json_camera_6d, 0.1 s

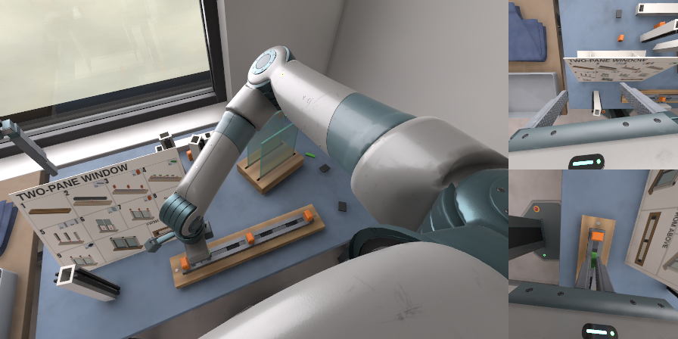R -148 242 719, -1 58 81, -37 -75 54, 11. L -495 27 515, 0 59 81, 87 -41 30, 128. Base. Head -30 54. Camera 809, 0 -59 -81
{"right": {"position": [-0.148, 0.242, 0.719], "rotation": [-0.928, 0.300, -0.223, -0.374, -0.753, 0.541], "gripper": 0.011}, "left": {"position": [-0.495, 0.027, 0.515], "rotation": [-0.502, -0.701, 0.507, 0.865, -0.406, 0.295], "gripper": 0.128}, "base": [0.000, 0.000, 0.000], "head": [-0.525, 0.942]}

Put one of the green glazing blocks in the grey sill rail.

{"right": {"position": [-0.148, 0.247, 0.727], "rotation": [-0.927, 0.301, -0.223, -0.374, -0.754, 0.540], "gripper": 0.000}, "left": {"position": [-0.496, 0.028, 0.516], "rotation": [-0.502, -0.701, 0.507, 0.865, -0.406, 0.296], "gripper": 0.128}, "base": [0.000, 0.000, 0.000], "head": [-0.525, 0.942]}
